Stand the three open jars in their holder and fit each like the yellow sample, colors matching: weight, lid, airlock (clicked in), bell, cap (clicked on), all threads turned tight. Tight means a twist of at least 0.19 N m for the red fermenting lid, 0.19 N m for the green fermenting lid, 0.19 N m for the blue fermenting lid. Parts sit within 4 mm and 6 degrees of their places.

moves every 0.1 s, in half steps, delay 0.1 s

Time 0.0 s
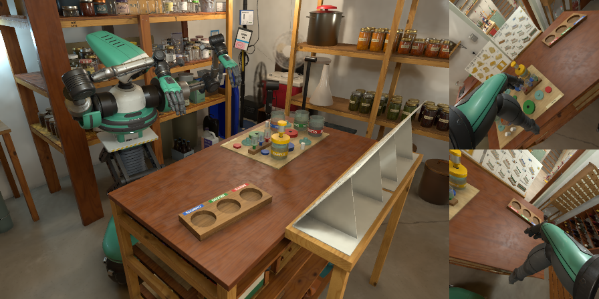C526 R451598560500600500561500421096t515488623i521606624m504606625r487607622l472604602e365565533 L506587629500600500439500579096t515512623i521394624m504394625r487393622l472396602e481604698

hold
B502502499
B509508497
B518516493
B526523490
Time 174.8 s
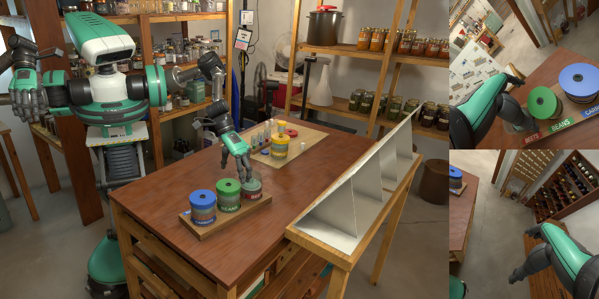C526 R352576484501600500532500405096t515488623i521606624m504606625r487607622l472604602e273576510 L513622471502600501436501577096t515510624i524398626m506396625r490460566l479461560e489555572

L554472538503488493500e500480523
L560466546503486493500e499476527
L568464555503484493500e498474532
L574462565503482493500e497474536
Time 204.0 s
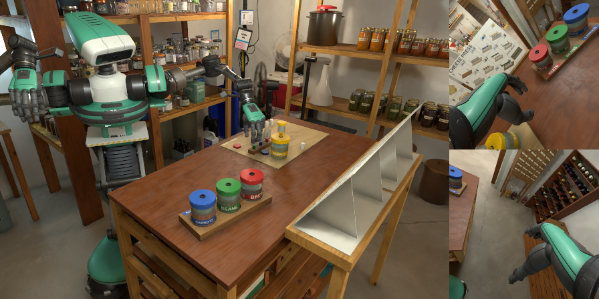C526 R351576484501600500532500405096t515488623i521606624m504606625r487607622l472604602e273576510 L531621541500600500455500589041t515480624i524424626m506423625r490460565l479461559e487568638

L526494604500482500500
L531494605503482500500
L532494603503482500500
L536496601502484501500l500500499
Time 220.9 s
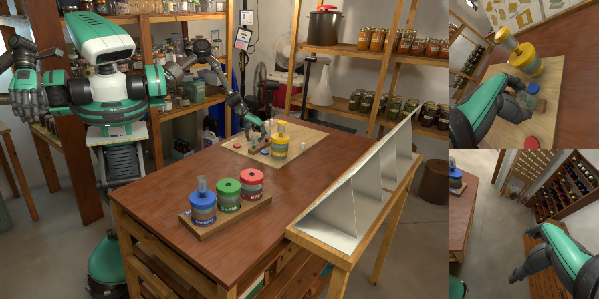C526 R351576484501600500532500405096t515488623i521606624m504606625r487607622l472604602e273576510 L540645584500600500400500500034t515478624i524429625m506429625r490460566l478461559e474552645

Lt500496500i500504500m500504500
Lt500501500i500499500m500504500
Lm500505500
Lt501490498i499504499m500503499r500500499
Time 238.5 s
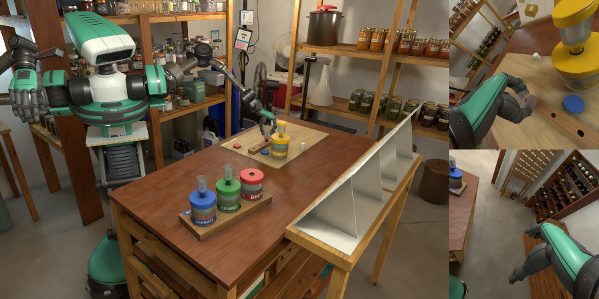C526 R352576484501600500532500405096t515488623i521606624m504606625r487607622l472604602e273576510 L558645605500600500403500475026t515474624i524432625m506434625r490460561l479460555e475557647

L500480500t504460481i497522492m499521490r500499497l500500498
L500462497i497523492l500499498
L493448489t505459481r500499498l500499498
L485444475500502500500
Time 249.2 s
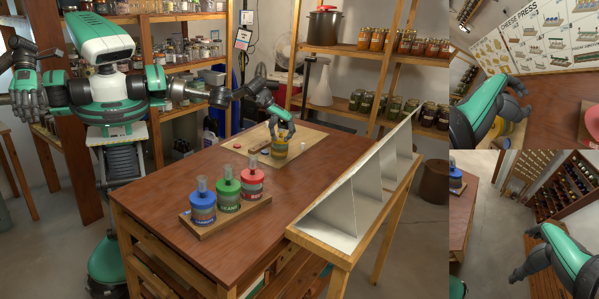C526 R352576484501600500532500405096t515488623i521606624m504606625r487607622l472604602e273576510 L558611516500600500400500509022t516469623i523433625m506432624r490460565l478461559e498595589

L565514581500492500500
L563514584500492500500
L560512585501492498500
L557510585501494498500
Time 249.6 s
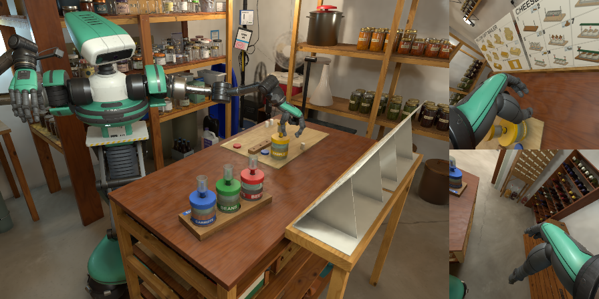C526 R352576484501600500532500405096t515488623i521606624m504606625r487607622l472604602e273576510 L570614531499600500400500504033t515477624i524429626m506429625r490460566l478461560e499592600

L556512587500494500500
L555512588500492500500
L552512588500492500500
L549516589500492500500
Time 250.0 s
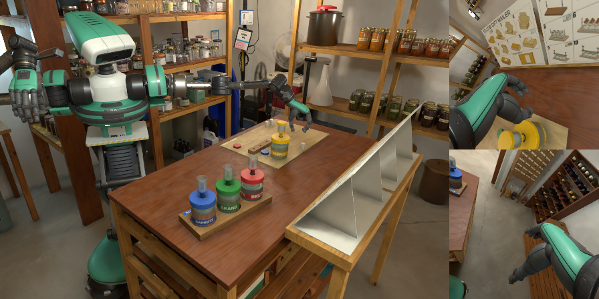C526 R352576484501600500532500405096t515488623i521606624m504606625r487607622l472604602e273576510 L584617553500600500400500498033t515477624i524429626m506429625r490460566l478461560e499587610

L545522588501494498500
L540540581501494498500
L535560575500494500500
L532570572500494500500
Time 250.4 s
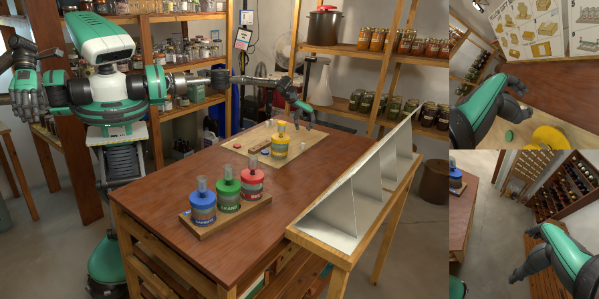C526 R352576484501600500532500405096t515488623i521606624m504606625r487607622l472604602e273576510 L592623570500600500400500493033t515477624i524429626m506429625r490460566l478461560e498580617

L530570571500494500500
L529566570498494499500
L524562566500496500500
L518550551501496498500
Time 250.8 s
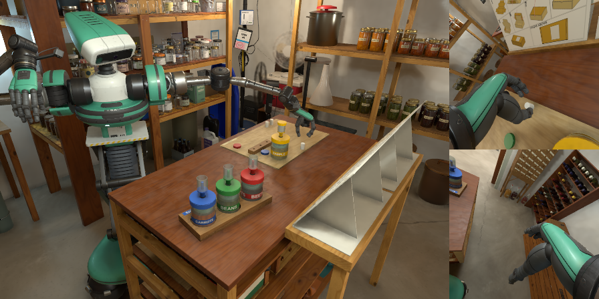C526 R352576484501600500532500405096t515488623i521606624m504606625r487607622l472604602e273576510 L600640587500600500401500489033t515477624i524429626m506429625r490460566l478461560e497580618

L510536532
L504518514500498500500
hold
hold
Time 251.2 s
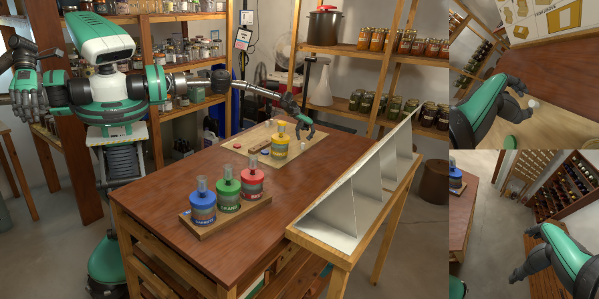C526 R352576484501600500532500405096t515488623i521606624m504606625r487607622l472604602e273576510 L602647593500600500401500487033t515477624i524429626m506429625r490460566l478461560e498583617

L499510502
L499522502
L499528502
L499526502t500496500i500503500m500503500
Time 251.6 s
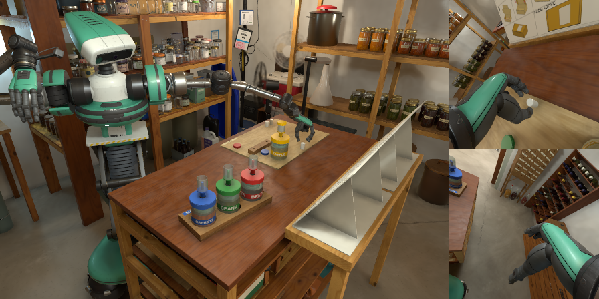C526 R351576484501600500532500405096t515488623i521606624m504606625r487607622l472604602e273576510 L602649593500600500401500487033t515477624i524429626m506429625r490460566l478461560e498584616

L500520500t500494500i500506500m500505500
L500512500t500494500m500505500
Lt500495500i500506500m500505500
L500502500t500496500i500506500m500505500
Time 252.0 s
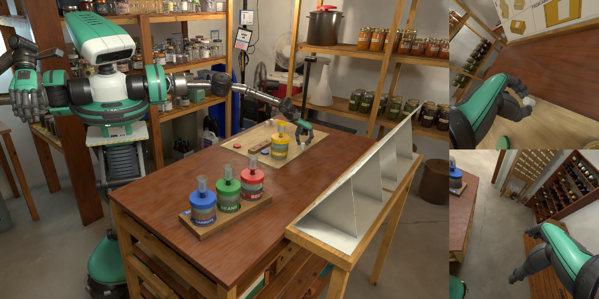C526 R352576484501600500532500405096t515488623i521606624m504606625r487607622l472604602e273576510 L602654593500600500401500487022t515471624i524434626m506434625r490460566l478461560e498586615

Lt500496500i500506500m500505500
Lt500496500i500506500m500505500
Lt500499500i499502500m500501500
Lt500495499i499502499m500502499
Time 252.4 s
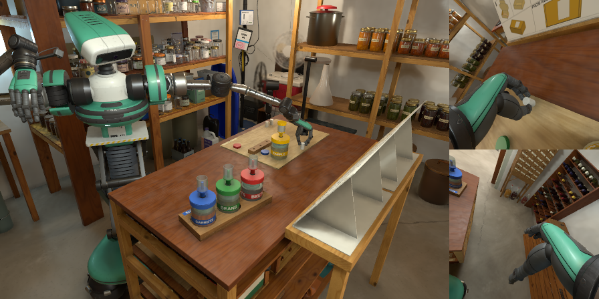C526 R352576484501600500532500405096t515488623i521606624m504606625r487607622l472604602e273576510 L602654593500600500401500487015t515469625i524440626m506438626r490460566l478461560e498587615

Lt501490497i499504498m500503498r500500497l501500497
Lt501489497i499505498m500504498
Lt501488496i499506498m500506498r500500497
Lt501489497r500500497l501500498
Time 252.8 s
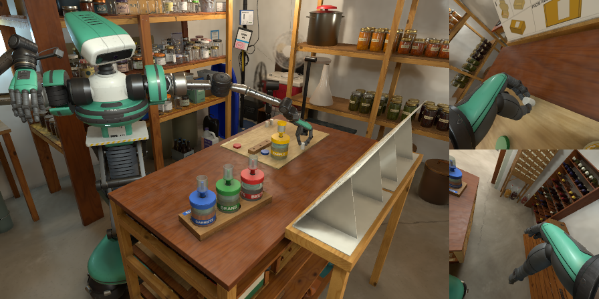C526 R352576484501600500532500405096t515488623i521606624m504606625r487607622l472604602e273576510 L602654593500600500401500487013t515468624i524440625m506439625r490460563l479461557e498587615

Ll501499498
Lt501490497r500500497l500500498
Lr500500497l500500498
L498496499
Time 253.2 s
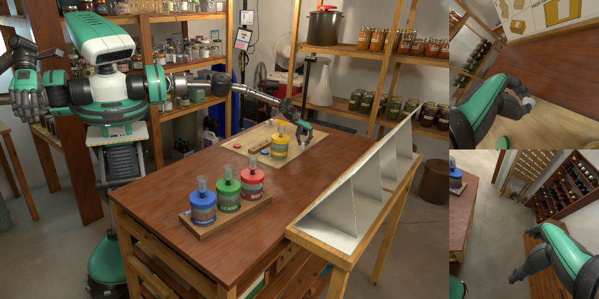C526 R352576484501600500532500405096t515488623i521606624m504606625r487607622l472604602e273576510 L602654593500600500401500487013t515468624i524440625m506439626r490460560l479460555e498587615

L496480492500502500500r500499497l500499498
L490460481
L480440461500504500500
L471426440500506500500r500499499l500499499
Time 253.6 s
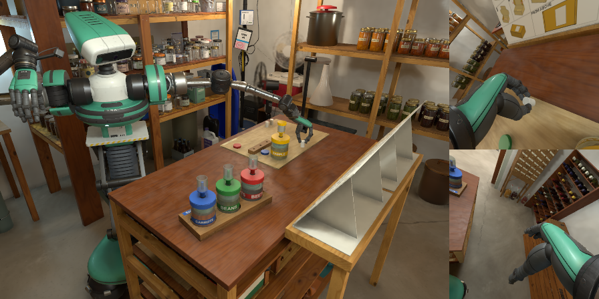C526 R352576484501600500532500405096t515488623i521606624m504606625r487607622l472604602e273576510 L600648590500600500401500488013t515468624i524440625m506439626r490459557l478459552e498583617

L467418432500508500500
L466418431500508500500e497484510
L466420431499508502500r499499499l500499499e500498503
L464424430499510502500e500498497
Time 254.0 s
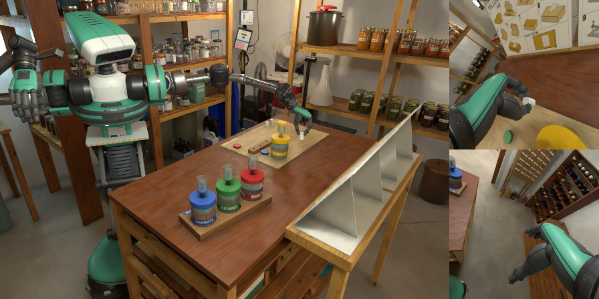C526 R351576484501600500532500405096t515488623i521606624m504606625r487607622l472604602e273576510 L593630576500600500400500494013t515468624i524440625m506439626r490459557l478459552e496576620

L458438422500510500500e505510491
L451454414500510500500e507524482
L448464409500510500500
L443480408502512501500
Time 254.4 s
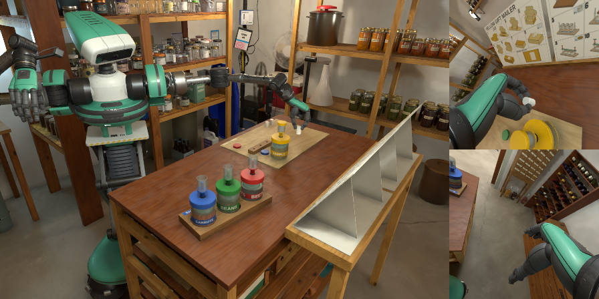C526 R352576484501600500532500405096t515488623i521606624m504606625r487607622l472604602e273576510 L584617558501600500400501501013t515468624i524440625m506439626r490458556l478458551e497578618

L443478408499512502500
L441480408499512502500
L439480410500512500500
L437480413500512500500
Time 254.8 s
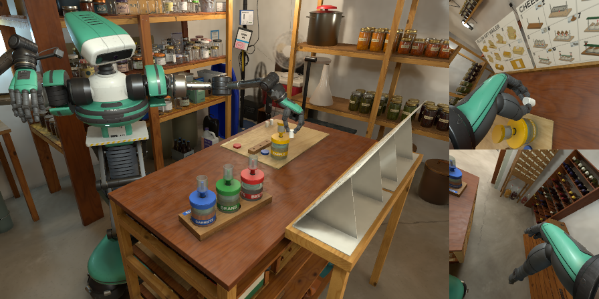C526 R352576484501600500532500405096t515488623i521606624m504606625r487607622l472604602e273576510 L571613538500600500400500510013t515468624i524440625m506439626r490458556l478458551e499587610

L436478414500510500500
L434478413500510500500
L433478415499512502500
L432480416499512502500
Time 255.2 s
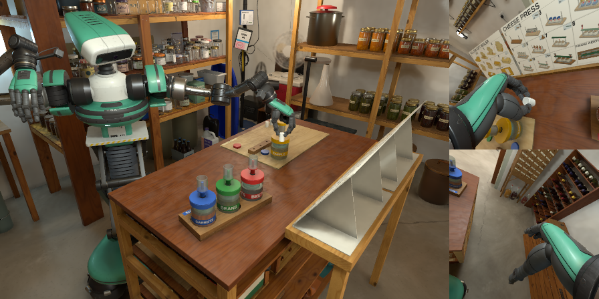C526 R352576484501600500532500405096t515488623i521606624m504606625r487607622l472604602e273576510 L557608518500600500402500518013t515468624i524440625m506439626r490458556l478458551e499593596

L430478418500512500500
L427478418500512500500
L426480420500512500500
L425482421500510500500
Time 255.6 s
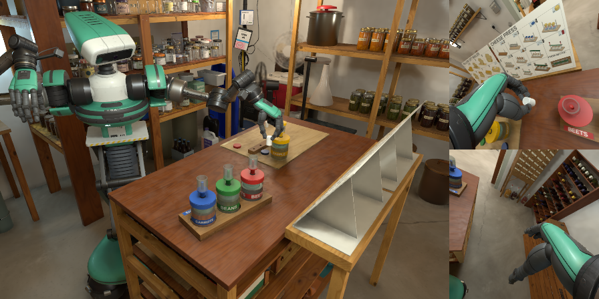C526 R352576484501600500532500405096t515488623i521606624m504606625r487607622l472604602e273576510 L543603502500600500403500526013t515468624i524440625m506439626r490458556l478458551e497596581

L424486423499510502500
L421492423499512502500
L420496424500512500500
L418498426500512500500
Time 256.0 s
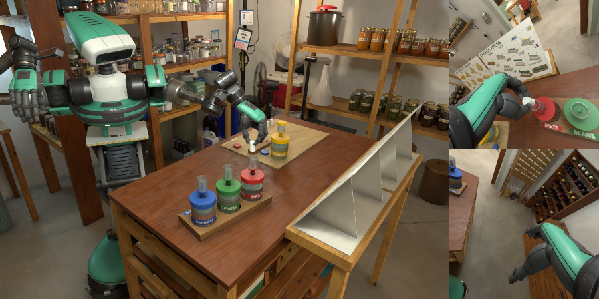C526 R352576484501600500532500405096t515488623i521606624m504606625r487607622l472604602e273576510 L524600483500600500406500535013t515468624i524440625m506439626r490458556l478458551e491596567

L417496428499512502500e467488445
L414496428499512502500
L415498431500512500500
L413500432500512500500
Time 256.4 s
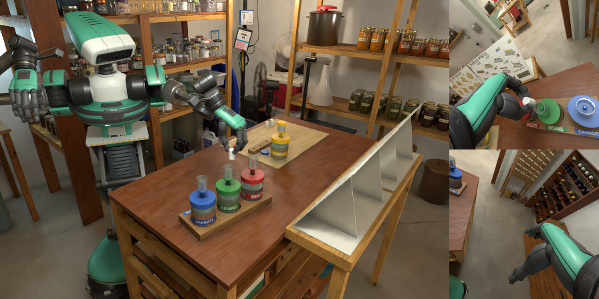C526 R352576484501600500532500405096t515488623i521606624m504606625r487607622l472604602e273576510 L508599469500600500409500542013t515468624i524440625m506439626r490458556l478458551e484594554

L415504433499510502500
L420512440499510502500
L440518456498508499500
L463522475498504499500
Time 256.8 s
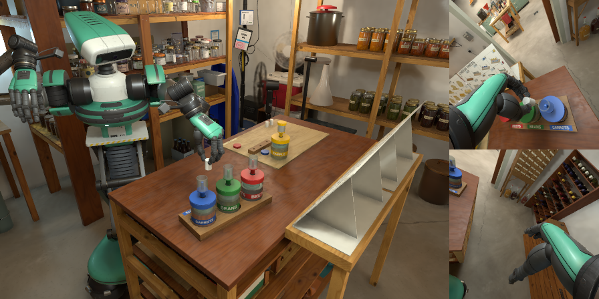C526 R351576484501600500532500405096t515488623i521606624m504606625r487607622l472604602e273576510 L488601453500600500414500550013t515468624i524440625m506439626r490458556l478458551e473592543

L485516490
hold
hold
hold
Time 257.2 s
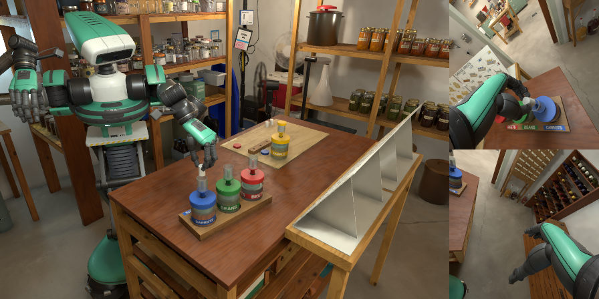C526 R352576484501600500532500405096t515488623i521606624m504606625r487607622l472604602e273576510 L485604451500600500414500551013t515468624i524440625m506439626r490458556l478458551e470593541

L499498502
hold
L500502503
L498508506
L498514506
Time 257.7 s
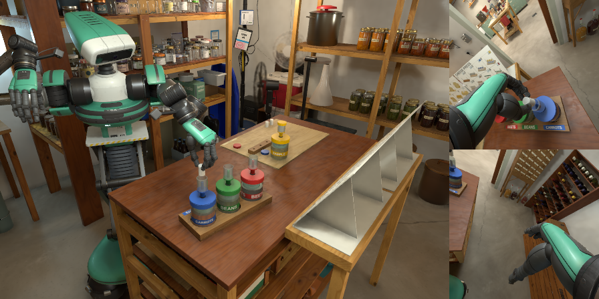C526 R352576484501600500532500405096t515488623i521606624m504606625r487607622l472604602e273576510 L485604451500600500414500551013t515468624i524440625m506439626r490458556l478458551e470593541

L499518504
L499520502t500489497i499505499m499506497r500499500
L500524500
L500526500
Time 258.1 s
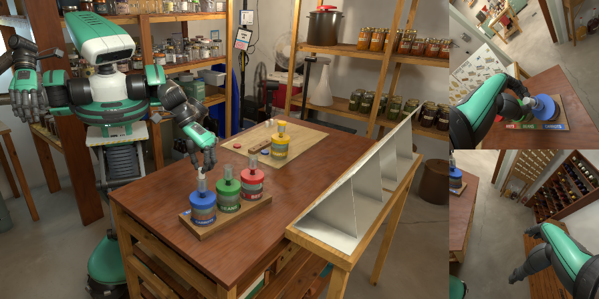C526 R352576484501600500532500405096t515488623i521606624m504606625r487607622l472604602e273576510 L485608452500600499414500551013t515468624i524440625m506439625r490458556l478458551e471596542

L500520500
L502510501
hold
hold
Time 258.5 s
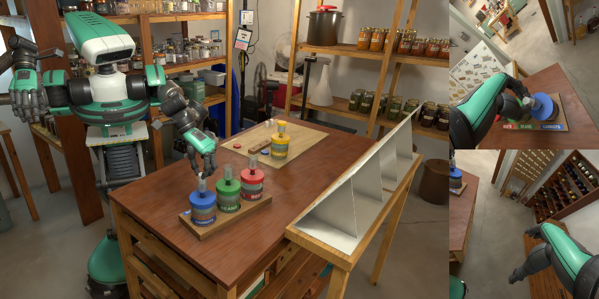C526 R352576484501600500532500405096t515488623i521606624m504606625r487607622l472604602e273576510 L485612451500600500414500551013t515468624i524440626m505440625r490457556l478458551e472598543

hold
Lt500495499i500502499m500503499
L498498499t500499500i500501500m500501500
Lt500501500i500499500m500499500
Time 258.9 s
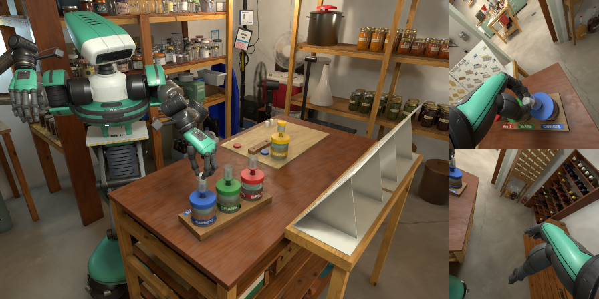C526 R352576484501600500532500405096t515488623i521606624m504606625r487607622l472604602e273576510 L485612452500600500414500551013t514468625i524440626m505439625r490457556l478458551e472599543

Lt500501500i500498500m500498500
Lt500502500i500497500m500497500
L502496501t500502500i500497500m500497500
L507482508t500505500i500493500m500495500r500501504l501502502
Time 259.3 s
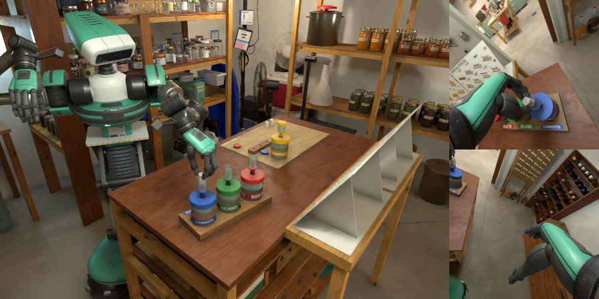C526 R352576484501600500532500405096t515488623i521606624m504606625r487607622l472604602e273576510 L485612451500600500414500551017t514470625i524438626m506437625r490457556l478458551e471598543

L515468520500498500500t501501500i500497500m500499500l500501502e516484508
L533468545500496500500t501505500i500494500m501495500r500502507l500501504
L550476569500494500500t501504500i499495500m501495500l500501503
L560488582502492501500r500499503l501502505
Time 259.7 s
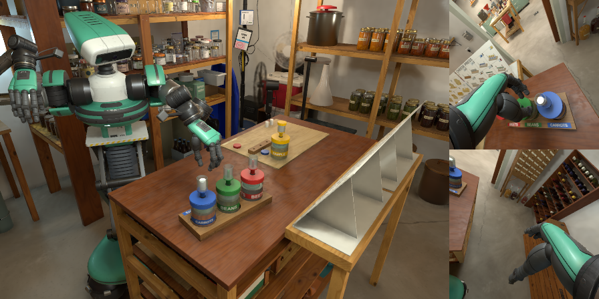C526 R351576484501600500532500405096t515488623i521606624m504606625r487607622l472604602e273576510 L490606458500600499413501549027t515474625i524432626m506432625r490459562l478459554e475597546

L563498587502492501500r500500502l501501504
L562502589501492498500r500500502l501501503
L559502589501492498500r500501502
L558502591502492501500l500500501e543504581
